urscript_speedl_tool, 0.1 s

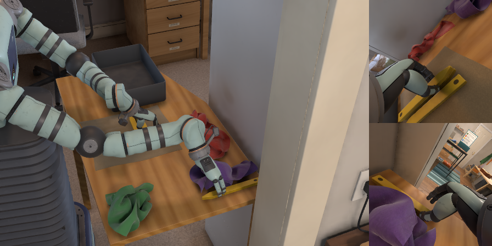R 101 1039 977, 22 97 9, 37 0 -93, 33, tips 13 17 105, 18 62 106, 3 62 105. L -128 1049 1241, 0 100 0, -94 0 -35, 15, tips 12 -24 104, 17 -51 105, 3 -52 105. Base. Camera 1877, 0 63 78, 100 0 0

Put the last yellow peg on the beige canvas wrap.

speedl(in_tool([-0.013, -0.007, 0.066, 0.00, 0.00, 0.00]), a=5) # right
rq_move(151) # right
set_thumb([0.000, 0.000, 0.000]) # right
set_index([0.000, 0.000, 0.000]) # right
set_middle([0.000, 0.000, 0.000]) # right
speedl(in_tool([0.000, 0.000, 0.000, 0.00, 0.00, 0.00]), a=5) # left
rq_move(255) # left
set_thumb([0.000, 0.000, 0.000]) # left
set_index([0.000, 0.000, 0.000]) # left
set_middle([0.000, 0.000, 0.000]) # left
set_base([0.000, 0.000, 0.00])
